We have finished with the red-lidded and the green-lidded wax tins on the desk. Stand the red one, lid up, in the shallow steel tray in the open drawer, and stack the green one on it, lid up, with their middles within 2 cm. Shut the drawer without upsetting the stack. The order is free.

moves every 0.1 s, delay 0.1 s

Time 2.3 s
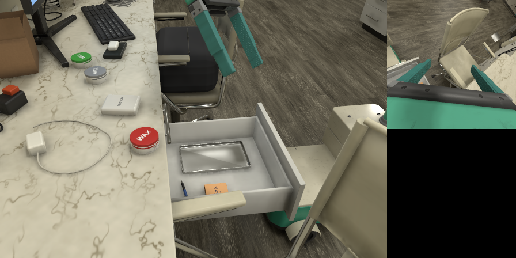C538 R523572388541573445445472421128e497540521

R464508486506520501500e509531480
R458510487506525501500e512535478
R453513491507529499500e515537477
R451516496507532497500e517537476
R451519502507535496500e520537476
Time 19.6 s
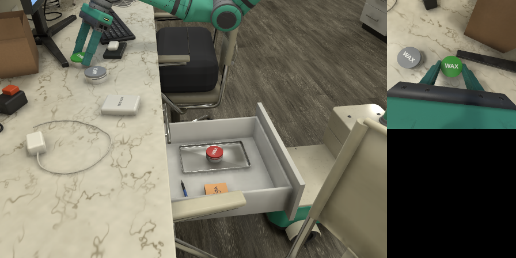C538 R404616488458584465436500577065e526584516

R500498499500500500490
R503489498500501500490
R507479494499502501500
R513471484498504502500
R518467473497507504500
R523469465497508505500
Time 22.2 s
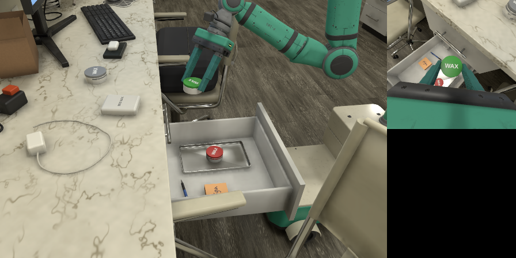C538 R499631468458580458430500571065e614610479

R520552504502498498500e525491486
R520552503503498497500e520492488
R521552501e519492490
R521551499502500498500e521491490
R521550497502502499500e519491490
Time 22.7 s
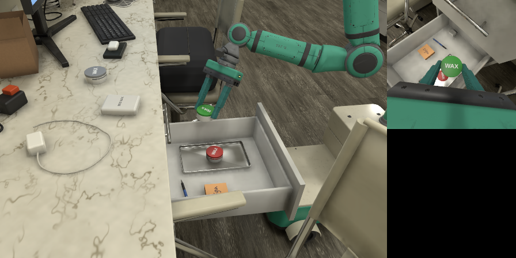C538 R511662469462583460428500569065e631604471

R519549496501503499500e516492491
R516546496501503499500e511494493
R509536498e504497496
R505525499
R502513500
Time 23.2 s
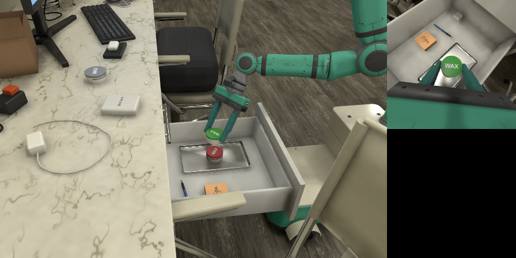C538 R518683468461584462430500572065e636601469

hold
hold
hold
R500510499
R500521499
R500524500
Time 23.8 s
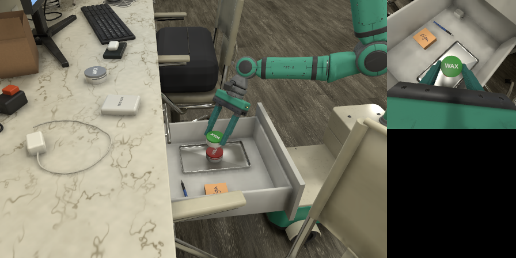C538 R518688468462584462430500572065e635602470

R500520500
R500515500e496501499
R500510500
R500505500
hold
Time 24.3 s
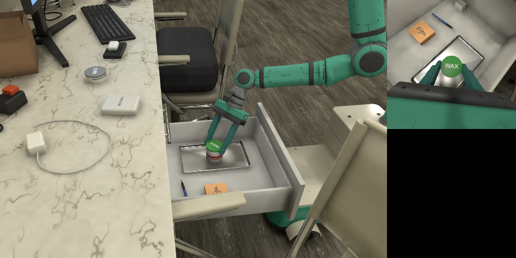C538 R518696468461584462430500572065e633603470

hold
R501502500500500500525
hold
hold
hold
R501496500
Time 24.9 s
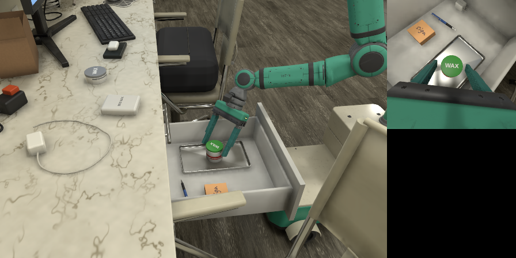C538 R518697468461584462430500572090e633603471

R502488502
R504479504
R505471505
R505471505e509495493
R504477503
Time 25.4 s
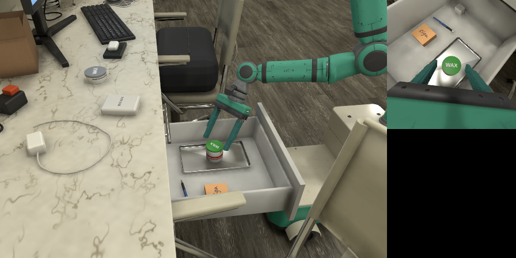C538 R520687470461584462430500572090e637601469

R502486502
hold
R500499500
hold
hold
R507495500500501500460
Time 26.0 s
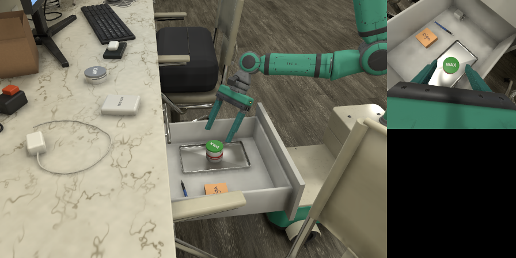C538 R520682470461584462430500572090e638600468

R516490501500501499460
R526486501500503498460
R533483502499505497460e525482483
R541482501498507496460e529476478
R546482501497508496481e532472477
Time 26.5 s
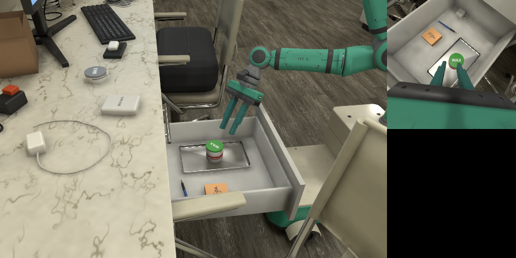C538 R533675472462585464435503576008e650592462

R549481500497508495500e532468477
R549481501497508495500e531467478
R549482501497508495500e529465480
R550485500497508495500e528464481
R551493500497508495500e525464482
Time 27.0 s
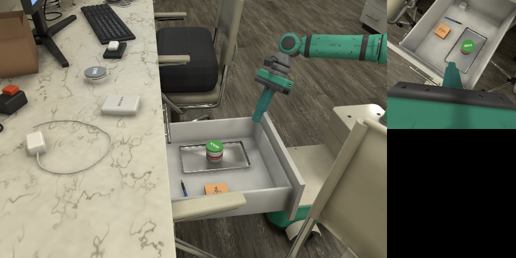C538 R557666473464586465446511584000e664577453

R551502500496509495500e520466484
R547516500496510495500e512474485
R541529500497511495500
R532540499498511496500
R524545500500510497500e492503493
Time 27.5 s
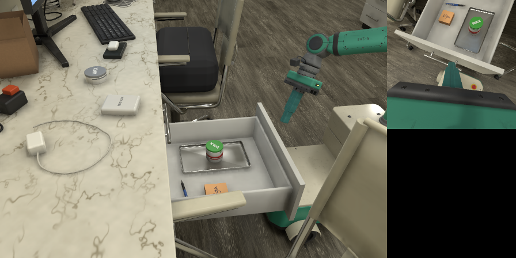C538 R582670473465587466464521591000e673562445

R514546500500508498500e487512495
R504543499500506498500e485518499
R493533499e484519501
R484521498
R482512498
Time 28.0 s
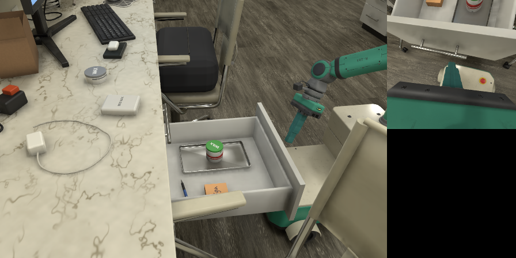C538 R587694473464588470476523594000e666570444

R484507499
R481503498500499501500
R475500497500498501500e489511502
R465500496500496502500e484516503
R457500495500495503500e481520506
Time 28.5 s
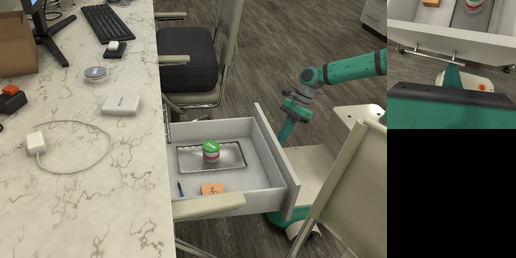C538 R578697472464588469475523594000e662575444

R451499494499495503500e479523509
R447499494499494503500e476525512
R444499494499494504500e474526514
R445499494499494504500e473525515
R446498493499494503500e472524517
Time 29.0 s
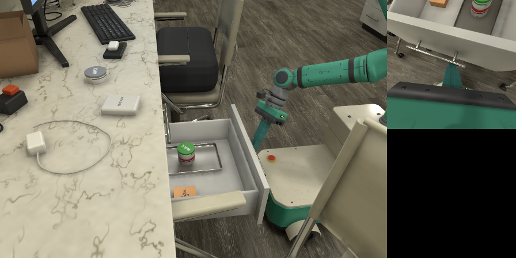C538 R549697468463586464463522590000e646590451

R446498493499494503500e471524519
R446498493499494504500e470523520
R446498494499495504500e469521522
R446498494499495504500e468520523
R447498494499494504500e466519525
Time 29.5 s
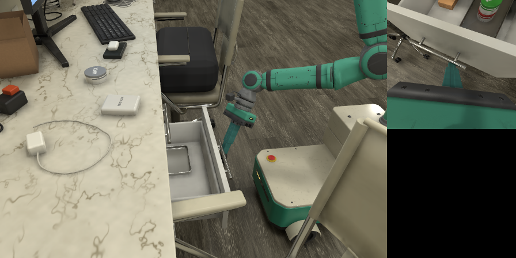C538 R524697464463584459454522586000e632600459

R447498494499494504500e464517527
R448498494499495504500e463516529
R450498494498495504500e463513530
R453498495498495504500e464511529
R460498496499496503500
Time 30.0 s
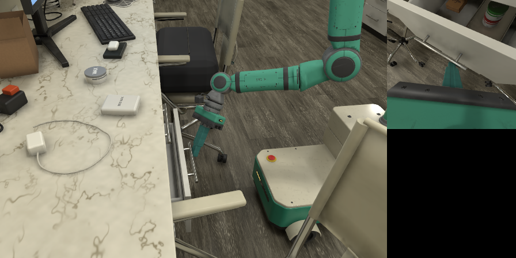C538 R496697460464581453444521580000e612609474

R469498497500497502500
R479498498500498502500
R485499499499499502500
R488499499499499502500
R490499500
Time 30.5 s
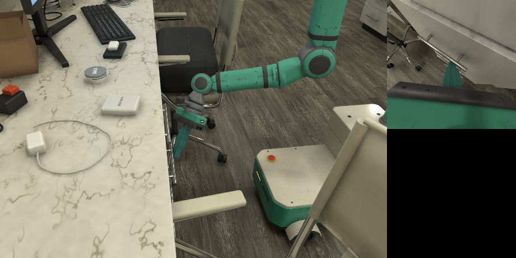C538 R481697457464579450439520576000e598612485

hold
R498500500
hold
hold
R507499501500500500540
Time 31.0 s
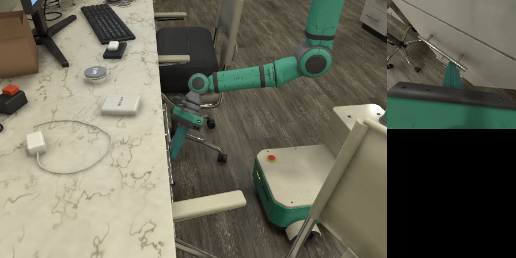C538 R479697457464578449438520576000e597612486

R518497502500500500540
R531494503500500500540
R538490504500500500540
R540485504500500500540e534492470
R536482504500500500515e531491472
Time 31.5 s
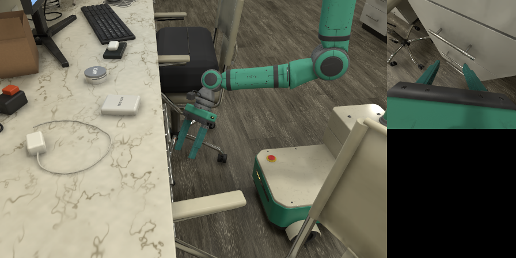C538 R494692459463578449438520576086e611609475

R528484503e523492481
R518488501e515495489
R509494500
hold
hold
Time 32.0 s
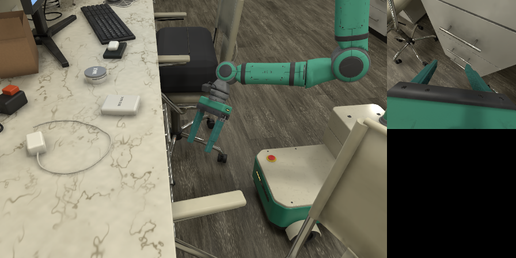C538 R503687460463578449438520576090e619607469

hold
hold
hold
hold
hold
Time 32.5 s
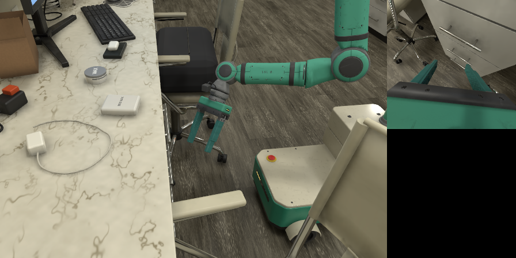C538 R503687460463578449438520576090e619607469

hold
hold
hold
hold
hold
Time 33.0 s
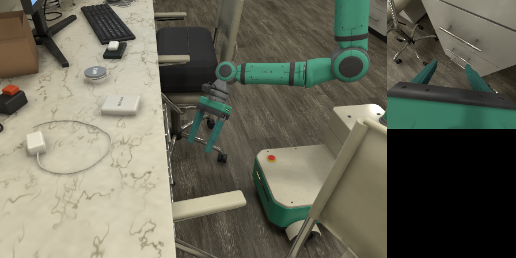C538 R503687460464578449438520576090e619607469

done
